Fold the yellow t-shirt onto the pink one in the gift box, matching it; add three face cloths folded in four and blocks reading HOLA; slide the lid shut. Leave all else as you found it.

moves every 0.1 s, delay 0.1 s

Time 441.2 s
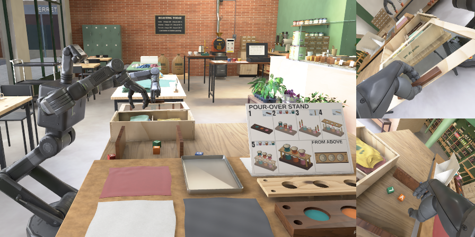C515 R450579627500600500599500512036t515521624i521572625m504572625r487573622l472575609e375561571 L449611816501600497493503600012t516467624i524441625m507441625r490457556l478459551e379575822

Lt502462480
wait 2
L498497499
L497497499500501500500
L497497499500502500500
L497498499500503500500
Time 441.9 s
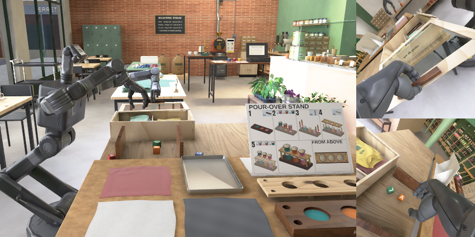C515 R450579627500600500599500512036t515521624i521572625m504572625r487573622l472575609e375561571 L449611817501600497494503600012t516467624i524441625m507441625r490457556l478459551e379575822

L497498499500503500500
L496498499500503500500
L496497499500503500500
hold
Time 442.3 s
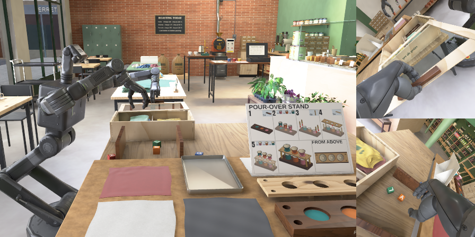C515 R450579627500600500599500512036t515521624i521572625m504572625r487573622l472575609e375561571 L448611817501600496497504600012t517468624i524440625m507442625r490457556l478459551e379575822

L497497499501502500500
hold
hold
L498498499500501500500
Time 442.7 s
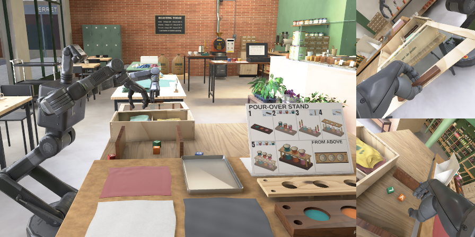C515 R450579627500600500599500512036t515521624i521572625m504572625r487573622l472575609e375561571 L448611817500600497499503600012t517468624i524440625m507442625r490457556l478459551e379574822

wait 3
L499497498t500462480m498520488
L499497496500501500500
L499497494
L499498493499502500500
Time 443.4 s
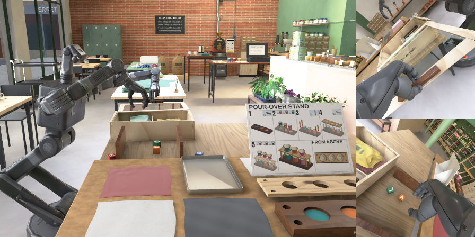C515 R450579627500600500599500512036t515521624i521572625m504572625r487573622l472575609e375561571 L448611816500600497500503600012t517468624i524440625m506443625r490457556l478459551e379575822

L499498493
L499497493499502500500
L499497494
L499497495
